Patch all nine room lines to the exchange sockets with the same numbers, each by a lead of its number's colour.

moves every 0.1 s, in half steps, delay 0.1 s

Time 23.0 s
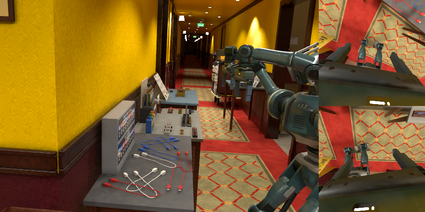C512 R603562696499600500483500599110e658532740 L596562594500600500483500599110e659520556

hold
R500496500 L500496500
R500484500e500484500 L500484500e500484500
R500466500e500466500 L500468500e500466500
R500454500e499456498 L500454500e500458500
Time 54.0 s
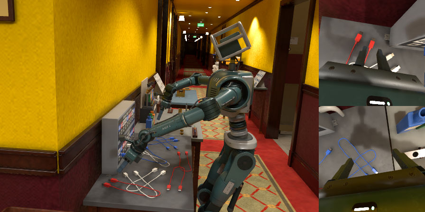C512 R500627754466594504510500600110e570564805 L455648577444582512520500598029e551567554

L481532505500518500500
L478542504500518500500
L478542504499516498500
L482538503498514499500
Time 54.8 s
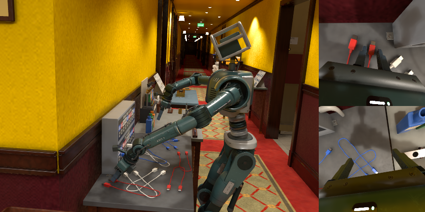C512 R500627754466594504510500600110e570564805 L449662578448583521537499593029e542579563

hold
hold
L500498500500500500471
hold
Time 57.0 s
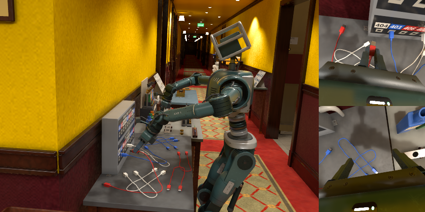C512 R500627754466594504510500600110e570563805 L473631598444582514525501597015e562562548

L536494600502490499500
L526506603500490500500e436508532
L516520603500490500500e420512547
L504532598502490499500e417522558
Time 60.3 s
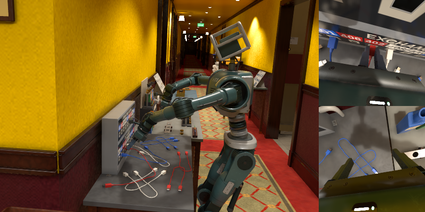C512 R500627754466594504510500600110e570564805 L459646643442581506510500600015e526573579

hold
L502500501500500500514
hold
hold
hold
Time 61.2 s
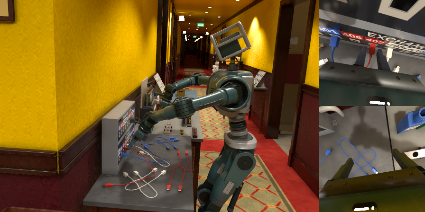C512 R500627754466594504510500600110e570564805 L461643643442581506510500600029e527572578

L552420477500518500500
L551426459499534498500
L546434442499548498500
L544444434499554498500
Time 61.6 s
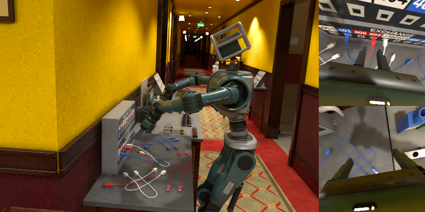C512 R500627754466594504510500600110e570564805 L472625635445582517529500596029e542561560

L540452435500556500500
L536456436502556499500
L535460438500556500500
L533470441500558500500
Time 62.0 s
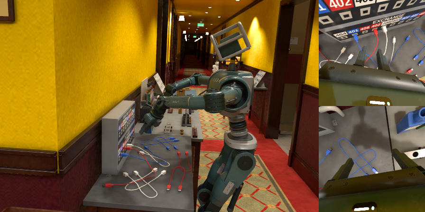C512 R500627754466594504510500600110e570564805 L480615623455582536562500579029e558558550

L533484447500558500500
L529504457500558500500
L526522466500560500500
L522542475500560500500
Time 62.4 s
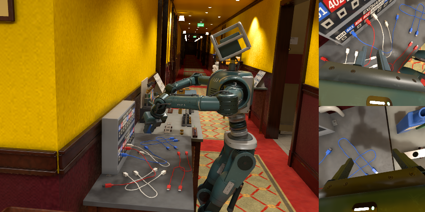C512 R500627754466594504510500600110e570564805 L487611611474582552589500545029e568559546

L516558483498560501500e461502511
L514576490498560501500e448506521
L512586497498558501500
L510594499500558500500
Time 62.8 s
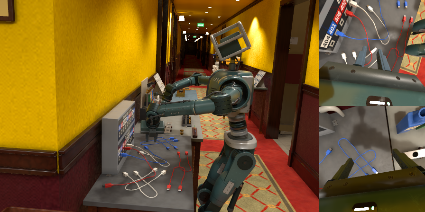C512 R500627754466594504510500600110e570563805 L491624606500582558600500501029e560561549

L508596498500558500500
L507584496498552501500
L506564498499540502500
L504536499499524502500
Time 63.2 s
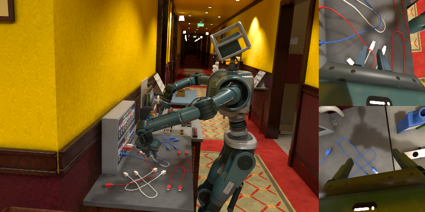C512 R500627754466594504510500600110e570564805 L493645606526581552590500456029e544570559

L501512498e489500507
Le496494501
hold
L501500502
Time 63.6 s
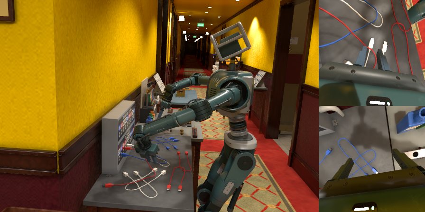C512 R500627754466594504510500600110e570564805 L494649606529582550586500450029e543570560

L505510509500500500500
L510522520500504500500
L514532529498506501500
L517540531498506501500
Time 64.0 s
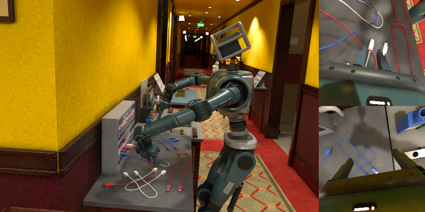C512 R500627754466594504510500600110e570564805 L495651608529582549586500449029e542571561

L515546523498506501500
L508548512
L501532502
L494512493
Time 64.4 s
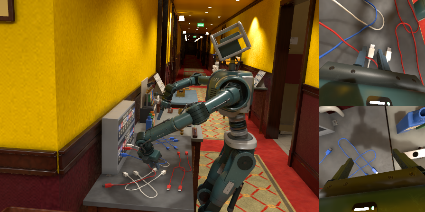C512 R500627754466594504510500600110e570564805 L498661613531583547584500446029e540575564

hold
hold
L499500498500500500471
hold
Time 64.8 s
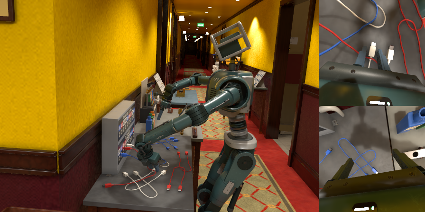C512 R500627754466594504510500600110e570564805 L497662612531583547584500446029e540576564

hold
hold
hold
hold
L497482497e503484495
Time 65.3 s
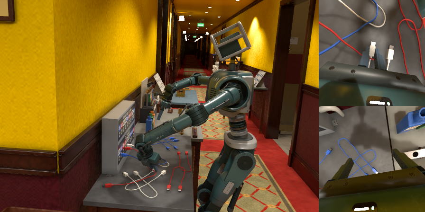C512 R500627754466594504510500600110e570564805 L497662612531583547584500446015e540576564

L496462493e504474491
L493444491500494500500
L492432494500486500500
L491418498500472500500
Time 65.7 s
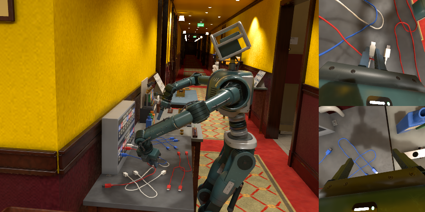C512 R500627754466594504510500600110e570563805 L496655611530583548585500447015e541572562

L490410509500458500500
L488420532502448499500
L484436556502444499500e528472480
L483450575502442499500e514474490
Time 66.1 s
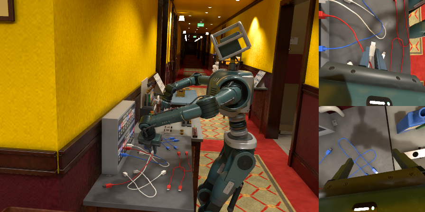C512 R500627754466594504510500600110e570563805 L494636613514583554597500475015e550565554

L480456586500442500500
L481464588499442498500
L481468588501442498500
L480470586502446499500
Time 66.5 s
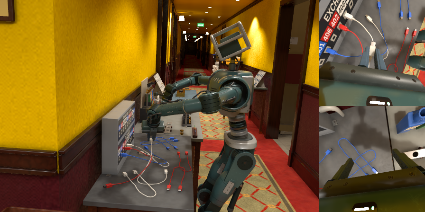C512 R500627754466594504510500600110e570564805 L489626634487583554597500524015e549559555

L484470583500450500500
L484474577500450500500
L485480573500448500500e446500546
L484488569502446499500e444522553
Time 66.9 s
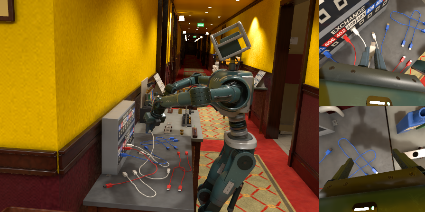C512 R500627754466594504510500600110e570564805 L486620650470583547584500554015e540555562

L482500563502442499500e440526562
L486516554502440501500e441522572
L489542536501440502500
L488564518500442500500
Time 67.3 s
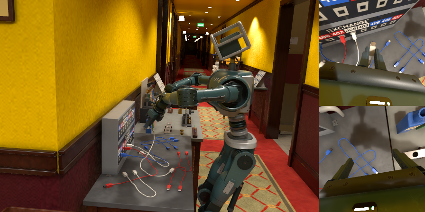C512 R500627754466594504510500600110e570564805 L483620664453583530554500584015e527559576

L483578505502448499500
L474582497500456500500
L462570498500470500500
L455552502500484500500e491524534
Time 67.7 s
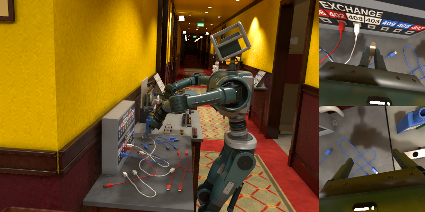C512 R500627754466594504510500600110e570564805 L479637666445583510517500599015e521571589

L457534502
L467518501
L484508500
hold
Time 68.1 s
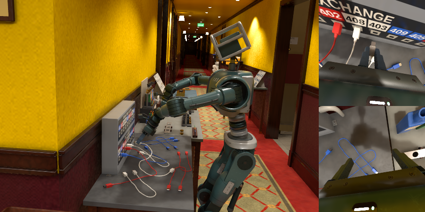C512 R500627754466594504510500600110e570564805 L470645667444583506510500599015e519575595

hold
hold
hold
L488498501
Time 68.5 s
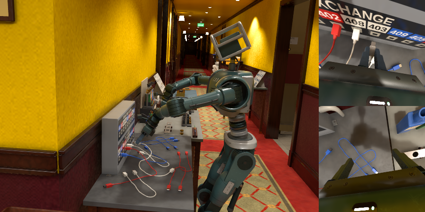C512 R500627754466594504510500600110e570564805 L470645667444583506510500599015e519575595

L478496504501500502500
L478496504
L482500503
L484502500
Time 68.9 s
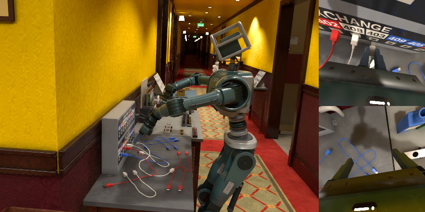C512 R500627754466594504510500600110e570564805 L465645667444582506510500599015e519575596

L485504500
L484502502
L478500502
L469500502
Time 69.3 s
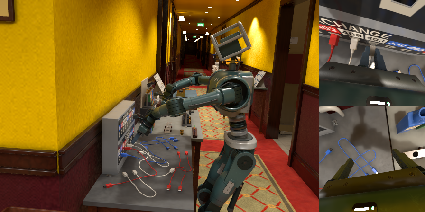C512 R500627754466594504510500600110e570564805 L463645668444583506510500599015e519575597

L466500503e494496516
L466500503e495492512
L473500501501500504500e498500507
Le499502504
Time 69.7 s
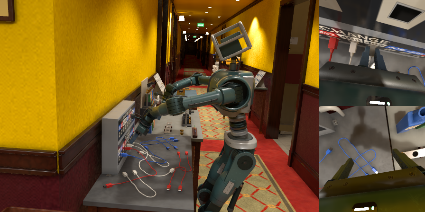C512 R500626754466594504510500600110e570564805 L461645668446584506510500599015e518574599

hold
L476500503
L488498501
L500498500
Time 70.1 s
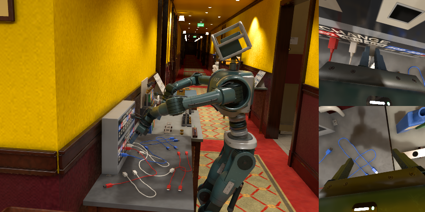C512 R500626754466594504510500600110e570563805 L461645668445584506510500599015e518574599

L502498501
hold
hold
hold
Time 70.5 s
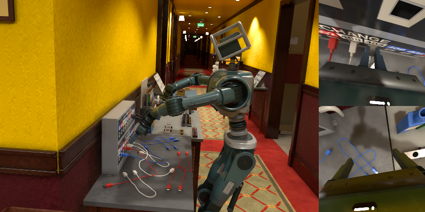C512 R500627754466594504510500600110e570563805 L461645668444583506510500599015e518575598

L502498501501500502514
hold
L502498499500500500500
hold
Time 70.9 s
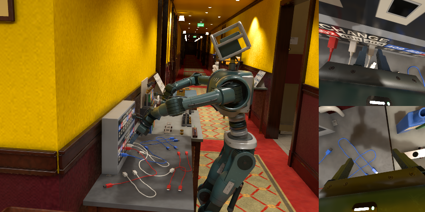C512 R500627754466594504510500600110e570563805 L461645668444582506510499599029e518575598

L501496498
L516470498
L531442493
L538432473500506500500e513460449
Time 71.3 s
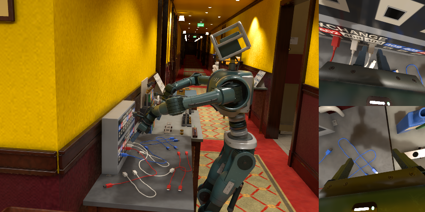C512 R500627754466594504510500600110e570563805 L464640668444582506510499599029e518573597

L538436448500516500500e527454424
L521460419500526500500e546466404
L505484399500534500500e564474393
L494502390500536500500
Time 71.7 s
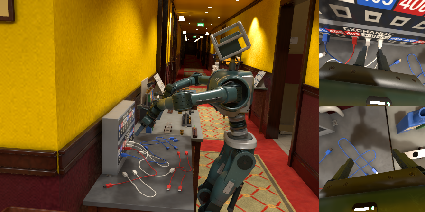C512 R500627754466594504510500600110e570563805 L470629654445582515525500597029e524565581

L491508391500536500500
L489508391500536500500
L489510393500536500500
L490510397498536501500
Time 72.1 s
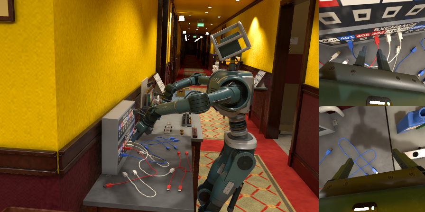C512 R500627754466594504510500600110e570564805 L468630629451582530550499586029e541562561

L492508403498534501500
L492510405500532500500
L492516405500534500500
L493528407500534500500
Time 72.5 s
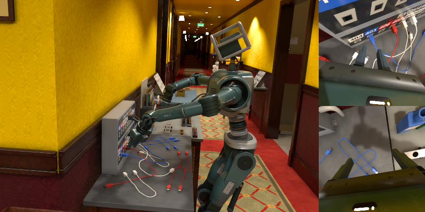C512 R500627754466594504510500600110e570564805 L465632607460582541570499571029e551563554

L494548410500532500500
L495562431501524502500e485526513
L497566468499512502500
L500550492498504501500
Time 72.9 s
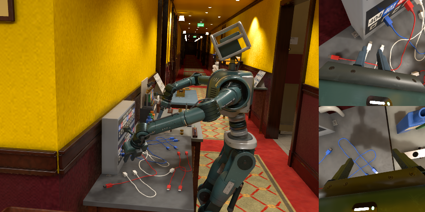C512 R500627754466594504510500600110e570563805 L464644590468581549583499556029e551568554

L500524500
hold
hold
L496516507498506501500
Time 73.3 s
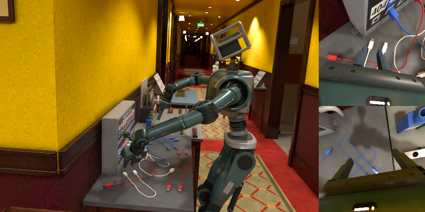C512 R500627754466594504510500600110e570563805 L464649590469582549584499555029e549571556

L489532513498512501500
L486540516498514499500
L486542518499512498500
L490538515500508500500
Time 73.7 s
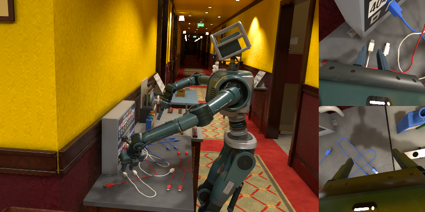C512 R500627754466594504510500600110e570563805 L461657594474582551588499547029e543577562

L492532510498506501500
L494524508
L495516505
L499508502
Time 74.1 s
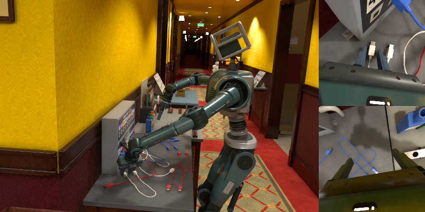C512 R500627754466594504510500600110e570563805 L460662595475583551590500544029e540581566

hold
hold
L500500500500500500471
hold
hold
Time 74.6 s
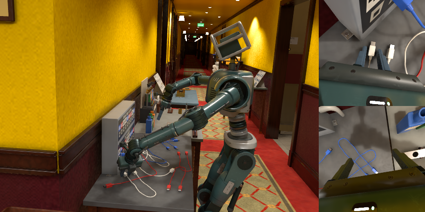C512 R500627754466594504510500600110e570563805 L460663596475583551590500544024e540581566

hold
hold
hold
L501484496
L504464493500498500500
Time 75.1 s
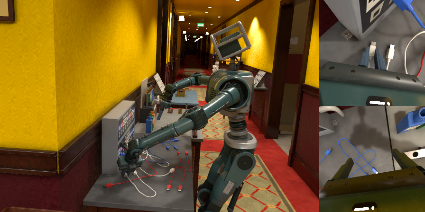C512 R500627754466594504510500600110e570563805 L460663596475583551590500544015e540581566

L506446490500494500500e519460472
L503434489500486500500e524454466
L499424490502470499500e531450462
L498420494502456499500e541446462
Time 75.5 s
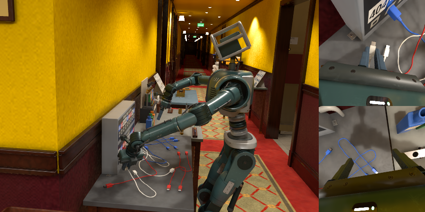C512 R500627754466594504510500600110e570564805 L461652594472583549587500549015e544574560

L504434501501450502500
L513456509501448502500
L521476517502450499500
L529492521502456499500
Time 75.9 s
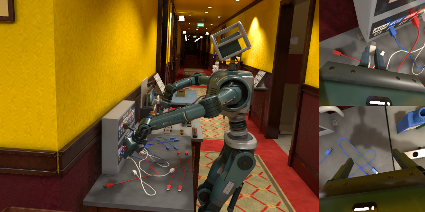C512 R500627754466594504510500600110e570564805 L462637593455582536563501577015e553563553

L532502524502458499500
Re499500498 L532512526502458499500e511512495
L531518529500456500500e508528498
L512524528501460502500e486536510
